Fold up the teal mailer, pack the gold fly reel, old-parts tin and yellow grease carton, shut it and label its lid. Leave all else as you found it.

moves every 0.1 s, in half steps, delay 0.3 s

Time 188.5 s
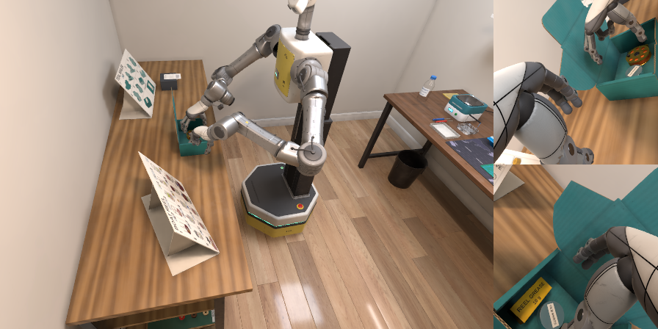C543 R446721550490599502413492451095t510496634i525607635m507606636r489544571e476696644 L461706495479598506573520435058t513486634i526412635m507413635r489457571e571669442

R484486555500446520500 L483494522494530518500
R481486558498446520500 L484494524496530517500
R479486559496448521500 L484494524497530519500
R475482560494448522500 L485496521498530520500
R472478562494450522500 L485494521500530520500
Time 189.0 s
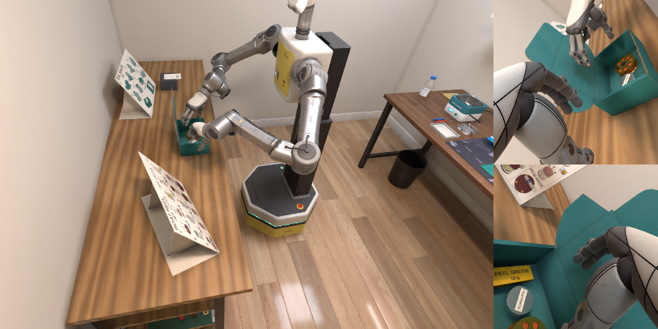C543 R441717563470595494451479416095t510496634i525607635m507607636r489544571e473686672 L456705501465593508547525415058t513486634i526412635m507413635r489457571e565669443

R468476563494450522500 L483494520500530520500
R464476565491450521500 L483496520501530519500
R465476567491450519500 L483498520503530518500
R467474566489450520500 L483496520503530518500
R467472566488450518500e477350497 L483496520506530519500
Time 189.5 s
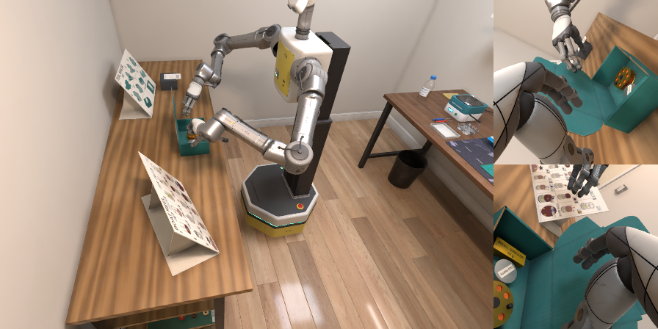C543 R433712578458586473501470405095t510496634i525607635m507607636r489544571e475668698 L450704507452585519516530406058t513486634i526412635m507413635r489457571e559672445

R467474566487450514500 L482496519508530518500
R470476567486448513500 L482496519507530517500
R470478567488448512500 L480494519509530516500
R480484550492460506500 L485496515507522512500
R492494523 L494498507
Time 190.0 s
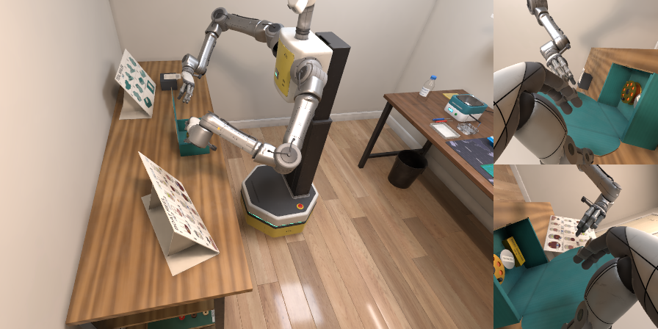C543 R424704594463574443549464421095t510496634i525607635m507607636r489544571e472634704 L445703513446575539483535408058t513486634i526412635m507413635r489457571e550680451

R500498504500496500500 L503498501
L506498500500500500500
hold
hold
hold
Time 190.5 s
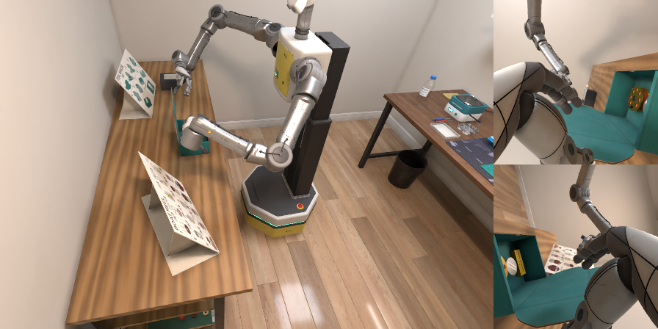C543 R421702602474569432567462436095t510496634i525607635m507607636r489544571e469629700 L442702516446569548469537413058t513486634i526412635m507413635r489457571e543683456

hold
R504498498
hold
hold
R500500496t500501500i500499500 L496500502
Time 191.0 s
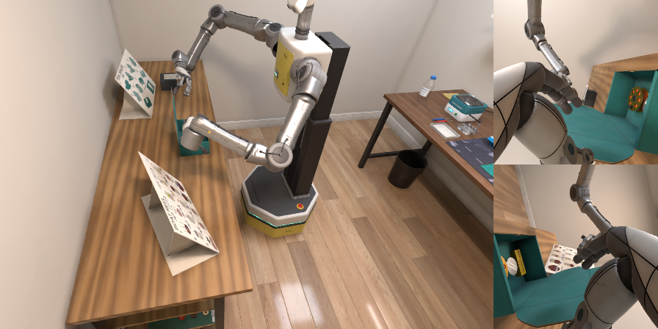C543 R421702602474569432567462436095t510496634i525607635m507607636r489544571e469629699 L442702516446569549469537413058t513486634i526412635m507413635r489457571e543683456

R487506473t501504500i500495500m500497500 L469512504t501496500i500504500m500503500
R474512448t501507500i500492500m500493500 L446524510t501495500i500505500m500504500
R475514441501502497500t501509500i500491500m500490500 L446522521501498497500t501495500i500505500m500504500
R487510449501506497500t502510500i500490500m500489500e477510460 L463514531500492496500t500498500i500501500m500501500
R502502473502518495500t502510500i500490500m500489500e495504493 L491502525498482494500t500493500i499503500m500503500r500500499
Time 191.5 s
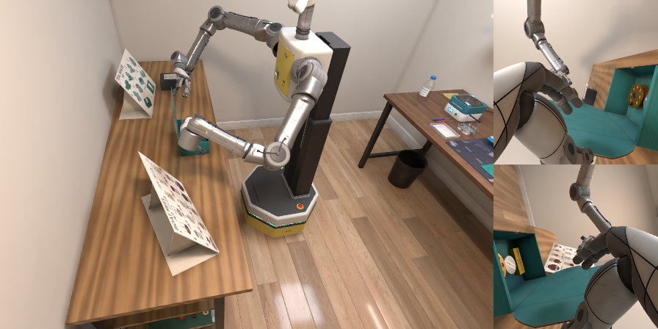C543 R419703598474569432567462436089t510498634i525603635m507605636r489544571e468630697 L438704517446569549469538413054t513484634i526414636m506414635r489457571e541683458

R512496493503528492500t502511500i500489500m500490500e512506523 L513494514500472494500t500499500i500501500m500502500r500500501
R516494502503534492500t500499500i500490500m500490500e519508535 L521494509501466491500t500497500i500503500r501500500e541500474
R514496503503534492500i500495500m500495500 L518496507501466491500t500502500i501500500r500500501
R512498502504534490500t500500501i501500500m500499500 L514498507502466490500i500499500
R509500501503534486500t501508500i501500500m500499499r500500499 L511496511505466487500i500499500m500501501
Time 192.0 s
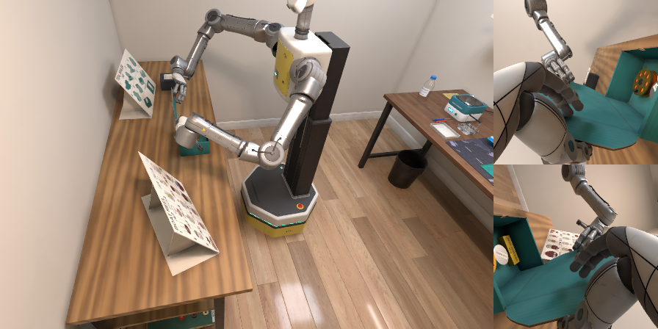C543 R417705589468572438554460426058t512512634i525587635m507588636r489544571e465632693 L432707522444572540485539409045t514479634i526419636m507418635r489457571e537685461

R511498500501532487500t501511500i500498500m499498499r500500497 L512496512505468487500
R513498499499532487500t501509499m499497499 L514496513506468489500
R514498498498532486500t500508500i499497500m499496500r500500497 L514496513508468488500m500501500
R514498498498532486500t500507500i500497500m500495500r500500497 L513496514510468487500t500497500
R514498498498532486500t500506500i500497500r500500497 L511496515511468489500
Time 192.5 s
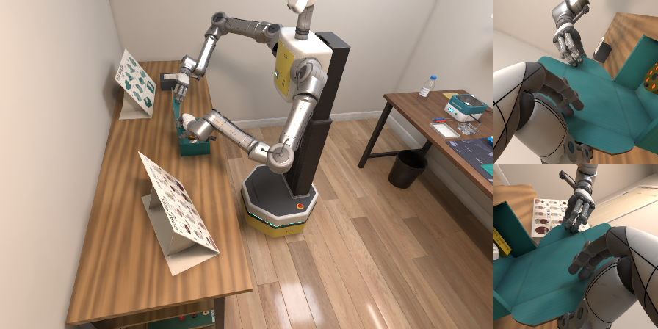C543 R419705589460578452524458413053t513514634i526583635m507584635r489544569e471639703 L435707524443578525518541411047t513482634i526418636m507418636r489457572e546683455

R513498499496532486500t500507499i500496499m500494499r500500497 L509496516509468490500t501496500
R512500497495532487500t500507499i500498499m499496499r500501497 L507498517511468489500m499500499
R513500495493534488500t500505500i500501500m499498500 L506498515511468491500t501496500
R512498493493534488500t500502500 L506498515511466491500t501496500
R511498491493534488500i500502501m500499500r500500501 L504498516511466491500t501496500
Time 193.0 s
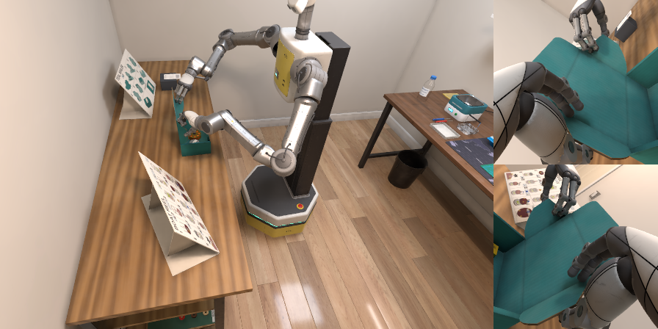C543 R422706589459583462492455411042t514520634i525577635m507581635r489544564e482664709 L438706527446583515547545424047t513482634i526418636m507418636r489457572e551693460

R511498489492534490500r500500503 L504498514510466493500
R510498487492534492500t499500500i500501500m500499500r500499503 L502498514511466495500m500502500
R511498485493536494500r500499503 L503498516509464496500
R510498483491536495500t500499500i500501500r500499502 L503500516507464497500
R508498484491536495500r500500502 L500500515508464499500t501496499
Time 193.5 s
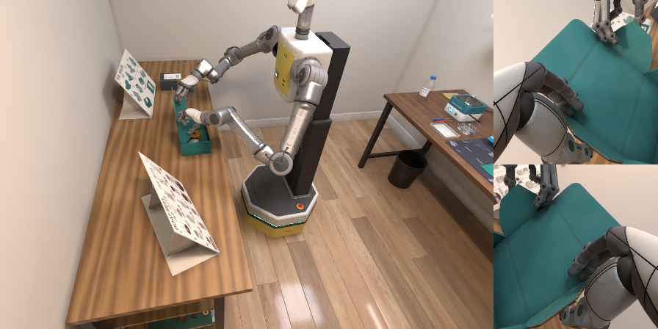C543 R425706587459586469461452421042t514522634i525580635m507581635r489545565e491687702 L439706531449585509570548448046t513480634i526418636m507417635r489457572e553710477

R506498484494530496500m499500500r500500502 L499500513508470499500
R504498494500506500500 L502502504502494499500m499502499
R499498507504480505500 L502502490494518500500m499503499
R497498512507468506500r500500501 L504500483491530499500t500498500m500501500
R495498515507466506500 L504500483492534501500
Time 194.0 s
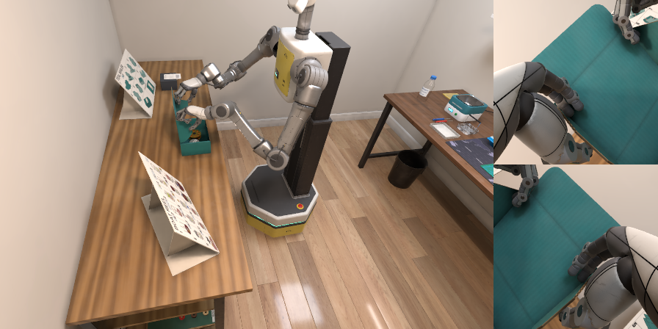C543 R426705584455586476438451439044t514520634i525581635m507581635r489544568e498705687 L438705535449586502582550473045t514479634i526418636m507418635r489457572e552722499

R494500516507466506500 L503500481491534504500t500499500
R493498514506468508500 L501500482489532505500
R493498514507468510500 L500500485489532505500
R495498515507468512500 L502498484489532505500t500501500
R509494520507470512500 L517496484490530507500
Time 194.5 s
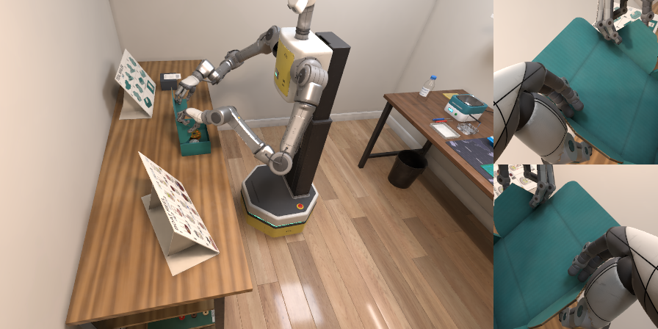C543 R425706587458585469461453421044t514520634i525581635m507581635r489544570e492692700 L438706531448585508570548447044t514478634i526418636m507419635r489457572e553713481

R527486523505472511500 L537488489490528508500
R551470509503482507500 L552472515493518505500
R565456485 L555464538498508501500t500501500
R542440461501502491500i500501500m500501500r500500502 L540490529502506495500m500499500
R509428444499510481500 L525522507504508490500e510494493
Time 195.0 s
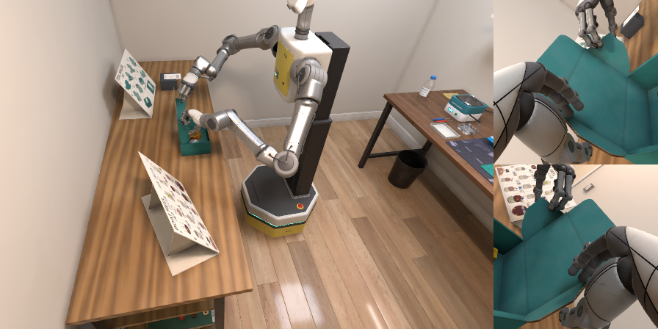C543 R427704591458583463489455411044t514520634i525581635m506581635r489544570e488672711 L443704528446583514550545426044t514479634i526418636m507419635r489457572e555697462

R487418443497520477500 L518538492504508490500
R482414451496528476500 L519538490504508490500
R481414465494534476500 L524536494506510489500
R478418474493540479500 L522536495505510487500
R478426479492544482500 L522536495505510487500
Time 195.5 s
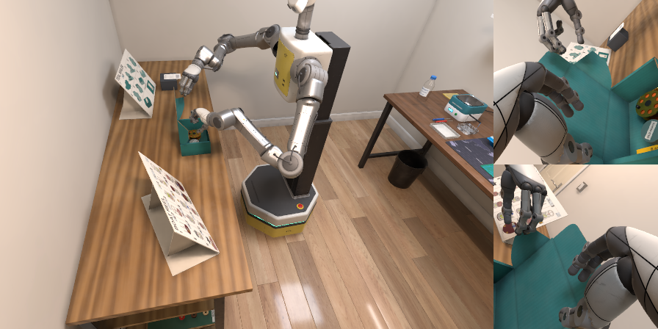C543 R432686580466588466475456414045t514520634i525581635m506582635r489544571e480669704 L452707532452586519548544424045t514480634i526418636m507418635r489457572e559696460

R479434476491546484500e457490429 L519538494504508490500
R486448471493550488500e459496418 L519538494504508490500
R492464466493554494500e461504403 L521538493503510488500
R502484462497554499500 L522536495503510488500
R507502460502554504500 L519538494504508490500
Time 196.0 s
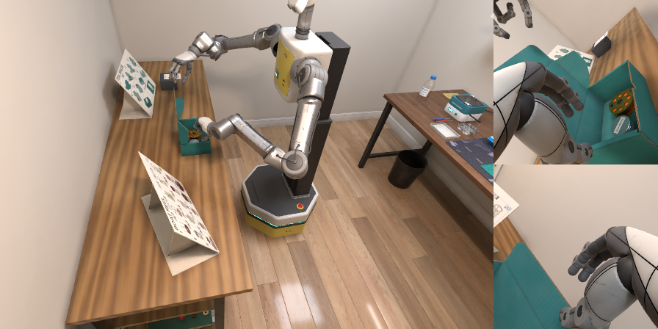C543 R427667573471591472436460435045t514520634i525582635m506582635r489544571e468666687 L458717531463589527545542422045t514480634i526418636m507418635r489457572e562691455

R503526460502550506500 L514538498503506492500
R496542465502542506500 L508536499502504495500
R496532480504524505500 L505522502
R500512496503508503500
hold
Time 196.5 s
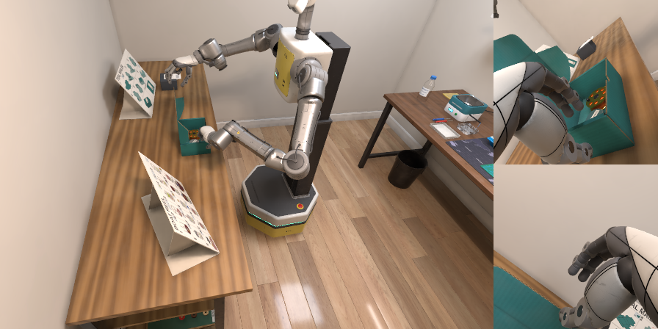C543 R426667563461591486413459473045t514520634i525582635m506582635r489544571e460668659 L463728530474591532543541420045t514480634i526418636m507418635r489457572e563688453

hold
L501498502
hold
hold
L499498503
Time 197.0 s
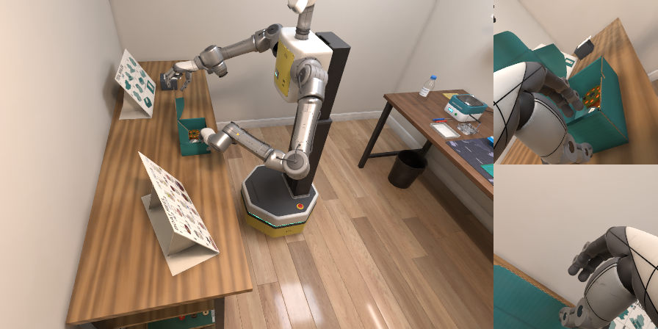C543 R425670561459591490412458479045t514520634i525582635m506582635r489544571e460671652 L463730530474591533543541420045t514480634i526418636m507418635r489457572e563689454

hold
hold
hold
R505516502t501503500i500497500m500496500 L506508504
R506534504t501505500i500495500m500495500 L511518506
R499536503i500495500m500495500e508516510 L509522505
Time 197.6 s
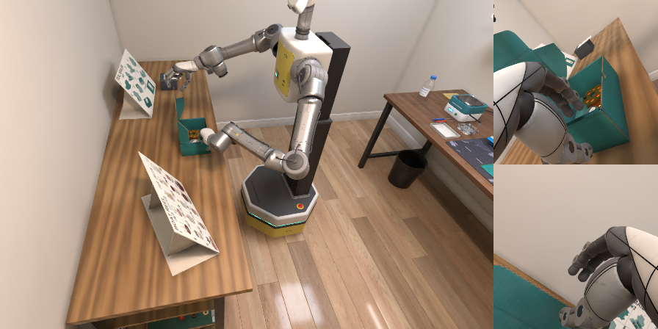C543 R425670561459591490412458479045t514520634i525582635m506582635r489544571e460671652 L462730530474591533543541420045t514480634i526418636m507418635r489457572e562689454

R492530501t501504500i500495500m500495500e507510510 L503518503
R490524502t501503500i500495500m500495500e505508507 L501510502
R492518501t501503500i500495500m500495500
R494512500t501503500i500495500m500495500
R498506501t501504500i500495500m500495500 Lm500502501
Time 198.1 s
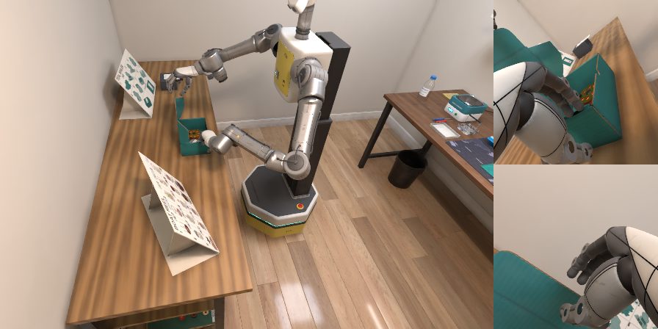C543 R425677561459591491412458479034t514525634i525576635m506576635r489544571e462674654 L464734530474591533543542420046t514480634i526418636m507418635r489457572e564691455

R501502502i500495500m501495500
R501500502t501504500i500495500m501495500 Li499501500
Rt501504500i500495500m500495500
Ri500495500m500494500 Lm500502501
Rt501504501i500494500m500494500
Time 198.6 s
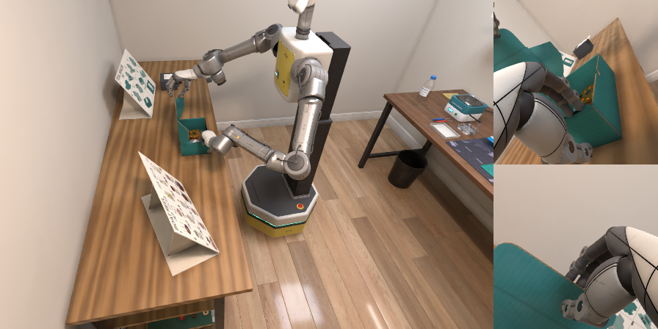C543 R423680561459591490412458479021t515530634i525568636m507568636r489544571e463675655 L464734530474590534543542420046t514480634i526418636m507417635r489457572e564691455

Ri500494500m500494500 Li500502499m500503501
Rt501505500i500494500m500494500
R506500504499500503500t501506500i500495500 L503508501497500497500m499503502
R535508511496500517500t501506499m500497499 Li500501500
R566520518492502532500i499496498m499497498e524540520
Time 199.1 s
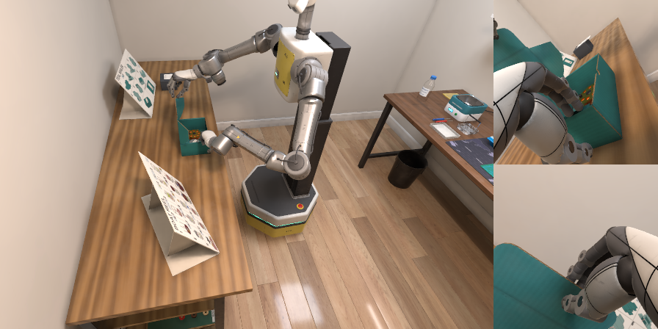C543 R423681561459591490412458479007t516536635i526559636m507559636r489544571e463675655 L464734530474590534543542420046t514480634i525418635m507417635r489457572e564691455

R568532517489500541500t501511496i498491496m499493496r500500498e528546525 Li500500501
R552540515490500543500t502518493i497489495m499489494r500500497e531546526 Lm500504501
R537546510490500543500t502519492i497488495m499488494r500500497e531544522 L499510503
R527554508490500543500t501517493r500500497e530540520 Lm501504500
R518562506490500543500t501517493m498488494r500500497e529538516
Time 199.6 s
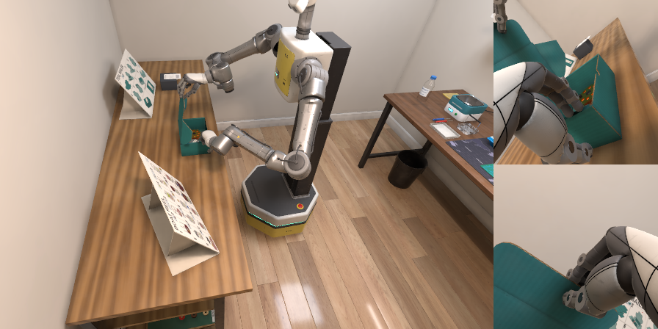C543 R433683563441579486423439482000t517541634i526556636m507556636r489544571e467682658 L464734530474590533543542420046t514480634i525419635m506417636r489457572e564691455

R510566502492500542500t501516494i495487495r500500497e525532509
R503562501491500545500t501517493r500501497e520526500 Li500499500
R498556501491500545500t502519492i496488495r500501497e516524491 Lm500504500
R496554500490500543500t502520492r500501497e514522481
R494552500490500539500t502520492i497489495m500488494r500501497
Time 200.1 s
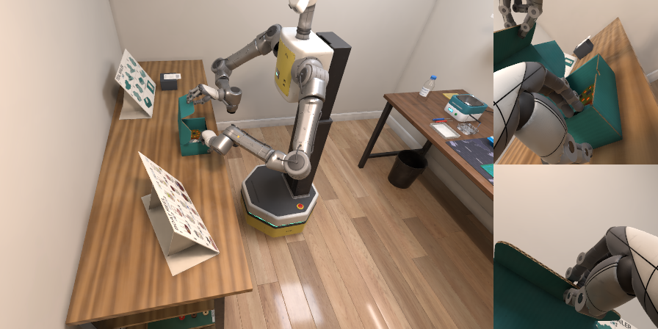C543 R440693565414547480454412490000t517543633i527557636m507557636r489544566e474692663 L464734530473590533543542420045t514480634i525419636m507418636r489457572e564691455

R494538500497498523500t502520492i497489496
Rt502520492r500501498 Lm500504500
R496512502502500495500t502520492i497487495m497484493r500501499
Rt502520492
R498508501t501515494i497490496m497487494 Li501500500
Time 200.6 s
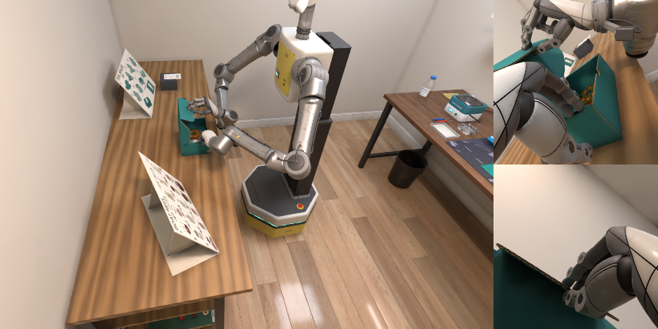C543 R439703565403509477492400498002t517541634i526559636m509561637r489546561e478697658 L464734530473590533543542420046t514480634i525418636m507418635r489457572e564691455

R499502503503500488500t500505498i499497499m500495498
R502492504506500478500t500499500i500501500m501500500 Lm500504500
R505474502508500468500m501501500 Li500500499
R505456502510500463500t500499500e489482520 L502506499
R501448502510500461500i499500500m501501500e484476513 L504486490
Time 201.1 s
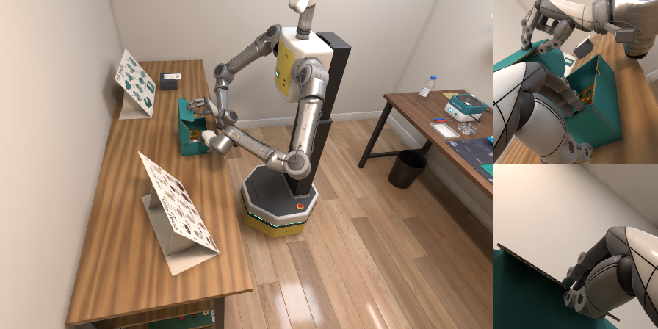C543 R439703565403510477490401498003t517541634i526559637m508561637r489547560e478697659 L464734530474590533543542420046t514480634i526418636m507418635r489457572e564691455

R496448502510500461500t500497500i500502500m501503500e485478506 L507466482
R505448502508500466500t499493500i500507499m500507499r500498503e487482499 L505468487i500500501m500499500
R522446506505500472500t498490500i500515499m498508498r500497507e488486492 L503486497m500497500
R540446512504500479500t498488500i499511498m498509498r500497507e493492488
R545452520503498488500t498488500i499509499m498509499r500499506e507510497 L501494502
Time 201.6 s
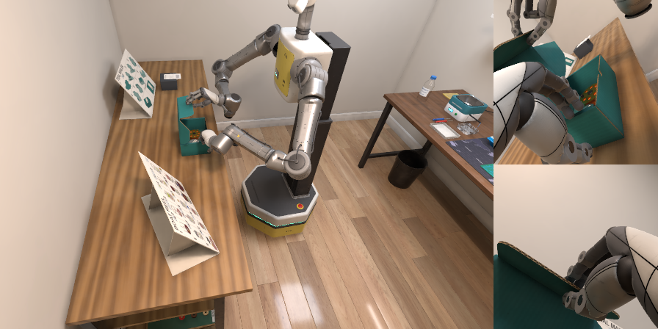C543 R439694565412543479458410490008t517539634i526562637m510564638r489547560e475693663 L464731528475591533543541420044t514480634i526418635m507422635r489457572e564688453

R513468542501482497500t498489501i500507500m499509500r500500504e517498571 L498478501497494497500
R474486567500466504500t499492500i500506500m499508500r500500503e517454653 L493458499491490495500
R456496586499458503500t499496500i500504500e521408689 L490448502489488494500
R454502591499456498500t500499500m500502500r500500501e535384685 L489446500491486493500
R457504588503458492500t500501500e546374665 L491446495491486493500
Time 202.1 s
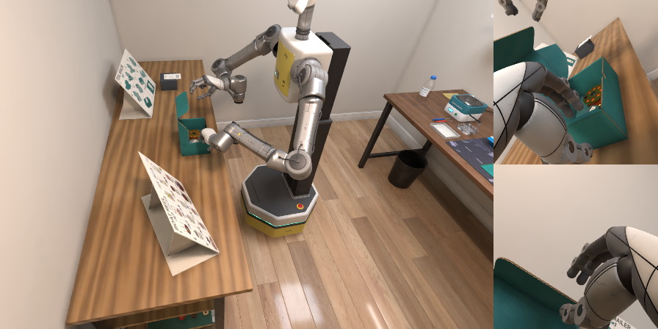C543 R447682569422558477444419483039t514522634i526578635m507577636r489543569e475691667 L464728527475592531545540420045t514480634i526418636m507419635r489457572e564686452

R457504588507460486500e556372637 L494448492491488493500
R457504588510462483500e561384609 L493448488492488492500
R459508587515464479500t500501500 L492448486493488490500
R461514582521468474500 L488452481495488489500
R464516569530470472500 L482458477497488488500
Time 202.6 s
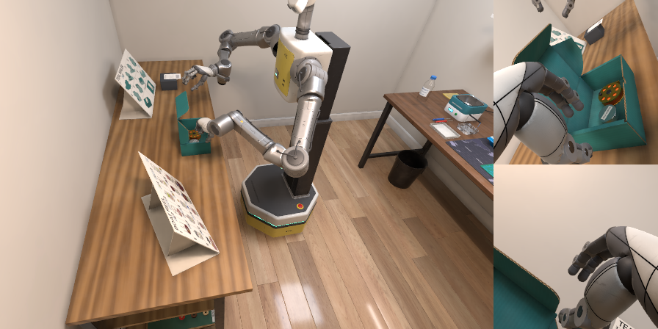C543 R435682590439562451451422461046t513519634i526581635m507582636r489543571e484662712 L461713525478596520557529423045t514480634i526418636m507419635r489457572e560682450

R471514545533474471500 L475464476497486488500
R477514523536478472500 L470468480495486487500
R485512506536484476500 L471472484495488489500
R492510497533488480500 L476476489496488491500
R495508489532490482500e446410434 L479478491494488492500
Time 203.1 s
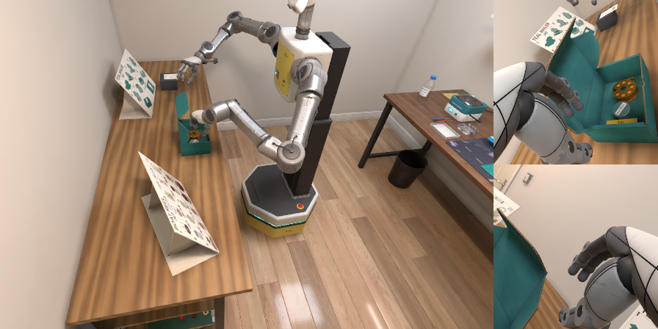C543 R427687609471584453451445432045t514520634i526582635m507582636r489543571e492639724 L457701520486598513568519430045t514480634i526418636m507419635r489457572e552674448

R499510477535492481500e439406411 L475476493494488492500
R500516465542492480500 L468476492493486490500
R499510472533494486500 L475482493497490493500
R499500487 L491490495
R504496498504500498500 L503496501498500501500
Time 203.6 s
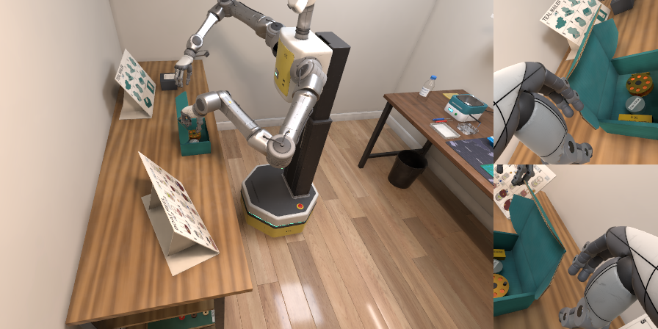C543 R425691608494598479453479414045t514520634i526582635m507582636r489543571e478612708 L449695517495600507578508438045t514480634i526418636m507419635r489457572e542668449

L506496504
R503498501 L502498504
R478500483500498500500 L470500502500502500500
R444500459502494499500 L431502505501504497500
R437514444502494499500 L422516520501504497500
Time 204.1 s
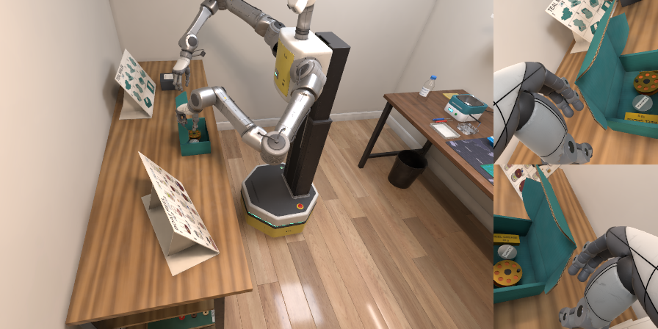C543 R425693605501600494454495411045t514520634i526582635m507582636r489543571e473602696 L446693516498600505581504441045t514480634i526418636m507419635r489457572e538666450

R459532439500496500500 L438532537500504500500
R490544441 L466542549
R514548446 L489548552
R528540462498506501500 L508540544501494502500
R531524480497514499500 L520524531503486501500
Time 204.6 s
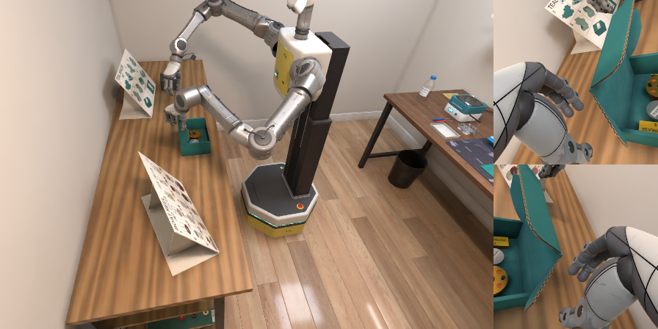C543 R414697594503600495458497410045t514520634i526582635m507582636r489543571e464609685 L431697520501600506579503438045t514480634i526418636m507419635r489457572e525667458

R529510492496522500500 L523510519505476502500
R524502496493530499500 L519504509507468501500
R520500496492536497500 L515500509509466501500
R516500497491536495500 L513500510511466500500
R517500495488534497500e501478476 L514502512512466503500
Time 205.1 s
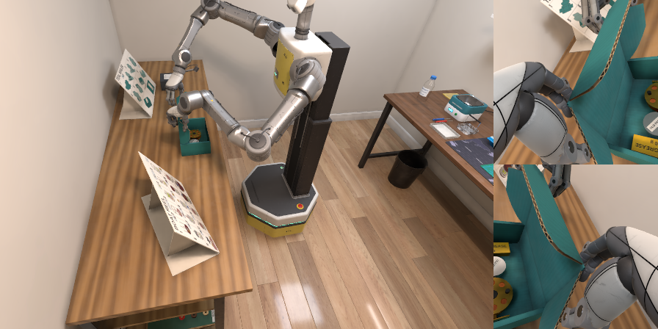C543 R419706586503600493449495414046t514520634i526582635m507582636r489543571e461607675 L432706530499600508584505447046t514480634i526418636m507419635r489457572e525676463

R521500493485532500500e498500494 L516502517514466507500
R529506496481528506500e495524515 L523506523514474513500t500499500
R537510495477518512500t500502500e494558542 L530510524516482522500
R543516499475508519500e495592565 L536514519514492529500
R542518506474500526500e502614582 L539518514510502535500t500498501
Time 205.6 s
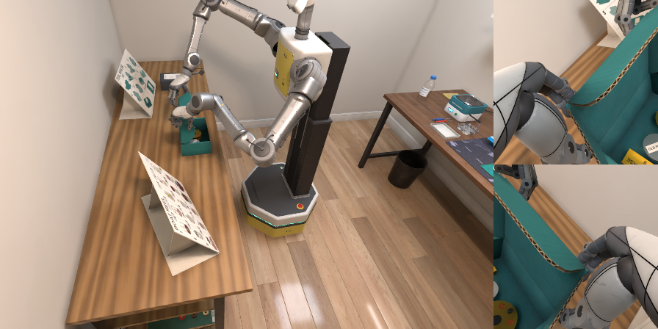C543 R423706584502598481424489436046t513519634i526582635m507582636r489543571e461598668 L435706533493598517597511477046t513481634i526418636m507419635r489457572e531687466

R541520509475494528500e512628584 L540522512507506536500
R540524512476492530500e522634582 L541526509507508536500t500498500
R538526512478492531500i500499500 L538528508507508536500
R533530510478490531500e528614547 L535532507505510537500
R530534509478488531500i500498500e526598535 L533534506504512535500
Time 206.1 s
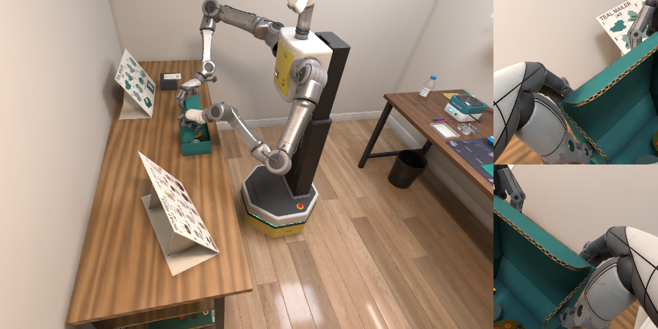C543 R432710584483590461425462446046t514520634i525582635m507582636r489543571e462620685 L443709537466590527591538485046t513481635i526418636m507419635r489457572e551704471

R528536510478486529500 L530536505506514534500i499501499
R525536507479484528500 L525538503506516534500i499502499
R521538509481484527500 L522538501506516534500
R516528506486488519500i500498500 L516528502504512524500i500502500
R508512503494494507500 L507514501502506510500
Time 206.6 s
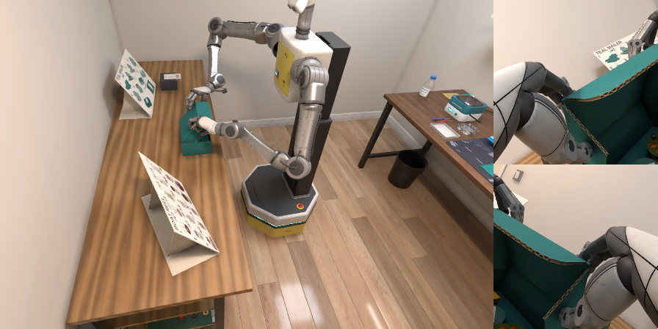C543 R440717586464573442445433450046t513520634i526582635m507582636r489543571e468646697 L451717539442573536572566480045t514479634i526417636m507419635r489457572e575716478

Lt500500499
R502500499 L502500499
hold
hold
R493482499507506491500 L493482499497494488500t500499501
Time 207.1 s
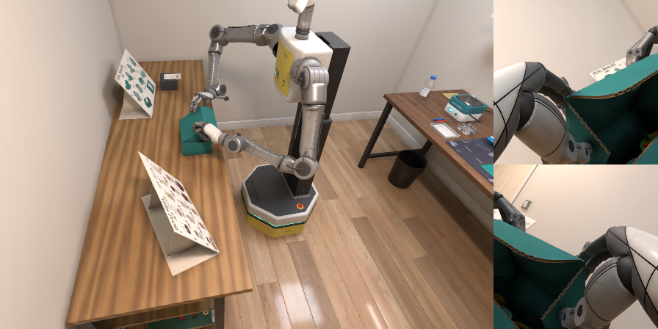C543 R443722587461562432459422453046t513520634i526582636m507582636r489543571e470654697 L454722540434562543558578476045t514480634i525418635m507419635r489457572e582717480

R483466496514514481500t500497500i500502500m500504500e494458507 L484466494496486476500i501502500
R479460496517514478500t499493500i500507500m500507500 L482462493496484471500
R477464497518514475500t499493499 L479464491496486471500
R472464496518512475500t499494499 L474464489494488470500
R471464499519510477500 L473462487494490470500
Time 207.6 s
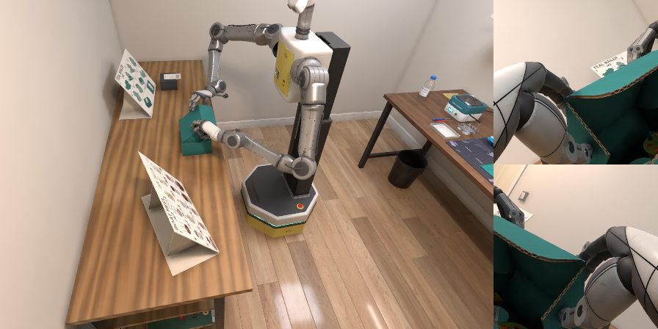C543 R441719587462568437451428451047t513519634i526582636m507583636r489543571e469650698 L452719539438568539566572478046t513481634i526419635m507419635r489457572e578716479

R469460509519508479500t500500501 L475458476493492473500i499501500
R465454521517508480500e498416496 L476454464492494475500i499500500e456464468
R463448535513506486500e511420511 L483448451494496481500i500499500e450426443
R464442543511506491500t500501500e518426516 L494450444495500487500e468410424
R475438513517514489500 L511484459492514497500i500499500e501428436
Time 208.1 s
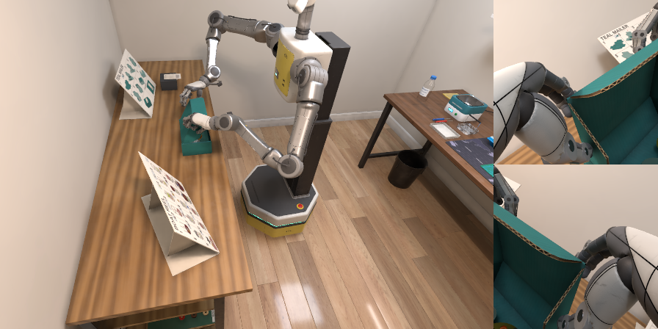C543 R433710587474585454432450446061t512511634i526588636m507589636r489543571e468634697 L446710534456585530585550483044t514480634i526420635m507419635r489457572e560707470

R488436472523526482500e477386421 L530522483490530502500t500501500
R503450451531532476500e470388389 L537544491489536505500
R515466444536532472500e473396370 L539546494491538504500
R525480442535528470500e480410361 L540546496492538506500
R532490443534526468500e490426357 L539546499490540507500
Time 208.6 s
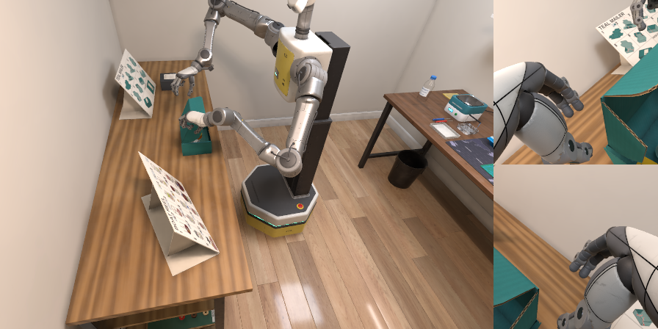C543 R426695592483594469419469450060t512513634i526589636m507589636r489543571e468609693 L447705524466590526587540472045t514480634i526419635m507419635r489457572e557689455

R536496441534524466500e501432348 L539546501492540506500
R535498438530520463500 L539544499492538508500
R530498442523514467500 L532536499494532507500
R525500451514508470500 L528530499496528506500
R521502457510506472500 L526528504495526504500e442404492
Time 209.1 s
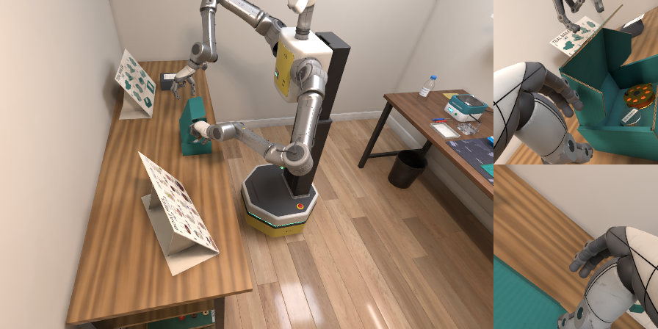C543 R433691578509600500405509469060t512513634i526589636m507589636r489543571e465586658 L457718524472591529569540439045t513480634i526419635m507419635r489457572e560671445

R518512455506504467500 L517532521495522504500e450460506
R519524448504500464500 L510536544495518504500e459510515
R517522463502500473500 L506528539497512503500
hold
R505498502
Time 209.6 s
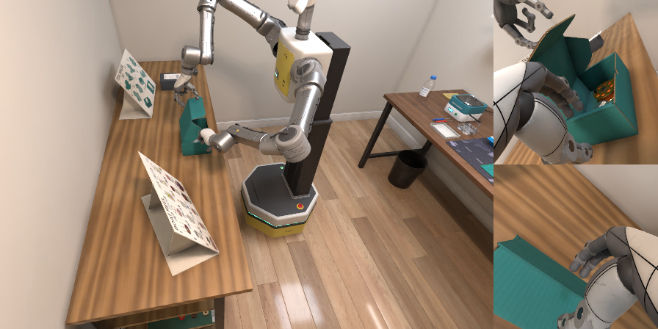C543 R440692564539591511411541480060t512513634i526589636m507589636r489543571e466583634 L464727524474591532548541423046t513480634i526419635m507419635r489457572e550652441

hold
R502498504500500500500
Lm500499500
L500500506
L501498508
